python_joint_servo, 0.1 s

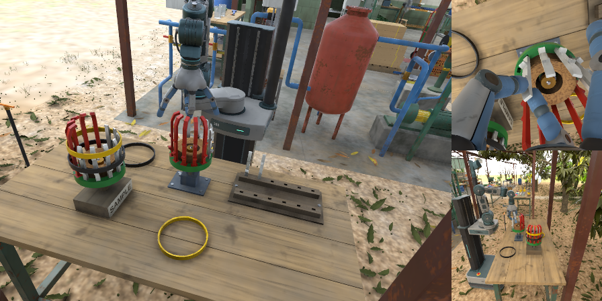R joints 47 -65 -15 122 0 73 -16, 412 -44 271, 0 0 -100, 83 56 0, 2, tips 0 -10 157, 97 0 156, 0 11 157, -98 0 156. Torso joints 566. Base. Camera 1211 314 714, -80 -21 -56, -32 94 10
arm.servo_j([0.817, -1.128, -0.261, 2.123, -0.004, 1.283, -0.279])
arm.gripper.move(0.002)
arm.move_thumb(0.000, -0.010, 0.157)
arm.move_index(0.097, 0.000, 0.156)
arm.move_middle(0.000, 0.011, 0.157)
arm.move_ring(-0.098, 0.000, 0.156)
torso.move(0.566)
base.move(0.000, 0.000, 0.000)

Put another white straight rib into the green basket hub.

arm.servo_j([0.818, -1.130, -0.258, 2.138, -0.003, 1.263, -0.280])
arm.gripper.move(0.000)
arm.move_thumb(0.000, 0.002, 0.150)
arm.move_index(0.098, 0.000, 0.156)
arm.move_middle(0.000, -0.009, 0.145)
